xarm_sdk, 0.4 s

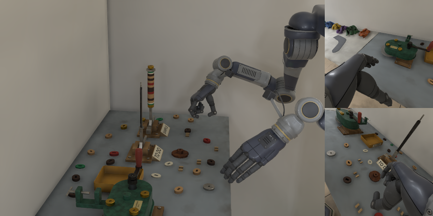R 407 -312 139, -6 28 -96, 98 21 0, 25, tips 16 19 107, 17 74 107, 6 44 74, -10 40 66, -21 39 59. L 454 248 220, 25 -43 -87, -87 -50 0, 96, tips 15 12 123, 21 -106 124, 4 -106 125, -13 -107 122, -28 -104 102. Base. Camera 851 1285 782, -16 -93 -34, -99 17 1
right.set_servo_cartesian([407.0, -311.6, 138.8, 180.0, -16.8, 102.1])
right.set_gripper_position(217)
right.move_thumb(16.1, 19.3, 106.6)
right.move_index(16.5, 74.1, 107.2)
right.move_middle(5.8, 43.7, 73.9)
right.move_ring(-9.7, 40.4, 66.2)
right.move_little(-20.8, 39.4, 59.5)
left.set_servo_cartesian([453.8, 248.4, 219.8, -179.8, -29.9, -60.3])
left.set_gripper_position(850)
left.move_thumb(15.1, 12.0, 123.1)
left.move_index(21.1, -105.7, 124.2)
left.move_middle(4.0, -106.2, 125.3)
left.move_ring(-12.6, -106.9, 121.6)
left.move_little(-28.2, -104.4, 102.2)
base.move(0.0, 0.0, 0.0)

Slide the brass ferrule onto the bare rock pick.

right.set_servo_cartesian([412.9, -298.2, 108.3, 180.0, -18.1, 101.0])
right.set_gripper_position(219)
right.move_thumb(16.1, 18.7, 106.1)
right.move_index(16.5, 74.2, 107.2)
right.move_middle(5.8, 43.7, 74.0)
right.move_ring(-9.7, 40.4, 66.6)
right.move_little(-20.7, 38.8, 59.2)
left.set_servo_cartesian([453.8, 248.3, 220.0, -179.8, -29.9, -60.3])
